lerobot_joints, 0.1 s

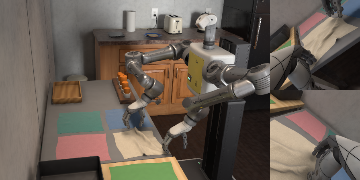R joints 88 8 -74 86 -132 92 -85, 528 197 52, 0 0 -100, 100 -1 0, 49, tips 13 18 134, 25 84 135, 7 84 135, -11 84 131. L joints 45 111 -73 140 -137 39 -108, 364 394 19, -5 0 -100, -100 0 5, 79, tips 11 -3 134, 25 -98 136, 7 -99 135, -11 -99 132. Torso joints 634. Base. Camera 862 1627 853, -21 -90 -38, -98 22 3
{"right_j1.pos": 87.6, "right_j2.pos": 7.7, "right_j3.pos": -74.4, "right_j4.pos": 86.4, "right_j5.pos": -132.1, "right_j6.pos": 92.1, "right_j7.pos": -85.1, "right_grip.pos": 47, "right_thumb_x.pos": 13.2, "right_thumb_y.pos": 18.2, "right_thumb_z.pos": 134.3, "right_index_x.pos": 24.7, "right_index_y.pos": 83.6, "right_index_z.pos": 135.4, "right_middle_x.pos": 6.7, "right_middle_y.pos": 83.6, "right_middle_z.pos": 135.4, "right_ring_x.pos": -11.5, "right_ring_y.pos": 84.3, "right_ring_z.pos": 131.3, "left_j1.pos": 45.4, "left_j2.pos": 110.7, "left_j3.pos": -73.0, "left_j4.pos": 140.3, "left_j5.pos": -136.7, "left_j6.pos": 39.3, "left_j7.pos": -108.3, "left_grip.pos": 76, "left_thumb_x.pos": 10.9, "left_thumb_y.pos": -3.4, "left_thumb_z.pos": 134.1, "left_index_x.pos": 24.9, "left_index_y.pos": -98.4, "left_index_z.pos": 135.6, "left_middle_x.pos": 6.9, "left_middle_y.pos": -99.0, "left_middle_z.pos": 135.2, "left_ring_x.pos": -11.2, "left_ring_y.pos": -98.8, "left_ring_z.pos": 131.8, "t1.pos": 633.9, "forward.pos": 0.0, "left.pos": 0.0, "turn_left.pos": 0.0}

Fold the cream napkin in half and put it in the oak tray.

{"right_j1.pos": 87.7, "right_j2.pos": 7.7, "right_j3.pos": -74.3, "right_j4.pos": 86.4, "right_j5.pos": -132.0, "right_j6.pos": 92.2, "right_j7.pos": -85.1, "right_grip.pos": 49, "right_thumb_x.pos": 13.2, "right_thumb_y.pos": 17.2, "right_thumb_z.pos": 134.3, "right_index_x.pos": 24.7, "right_index_y.pos": 84.6, "right_index_z.pos": 135.4, "right_middle_x.pos": 6.7, "right_middle_y.pos": 84.6, "right_middle_z.pos": 135.4, "right_ring_x.pos": -11.5, "right_ring_y.pos": 85.3, "right_ring_z.pos": 131.3, "left_j1.pos": 45.4, "left_j2.pos": 110.5, "left_j3.pos": -73.1, "left_j4.pos": 140.1, "left_j5.pos": -135.9, "left_j6.pos": 39.4, "left_j7.pos": -108.9, "left_grip.pos": 74, "left_thumb_x.pos": 10.5, "left_thumb_y.pos": -3.6, "left_thumb_z.pos": 134.1, "left_index_x.pos": 24.9, "left_index_y.pos": -97.4, "left_index_z.pos": 135.6, "left_middle_x.pos": 6.0, "left_middle_y.pos": -95.8, "left_middle_z.pos": 135.1, "left_ring_x.pos": -11.2, "left_ring_y.pos": -97.8, "left_ring_z.pos": 131.8, "t1.pos": 633.8, "forward.pos": 0.0, "left.pos": 0.0, "turn_left.pos": 0.0}
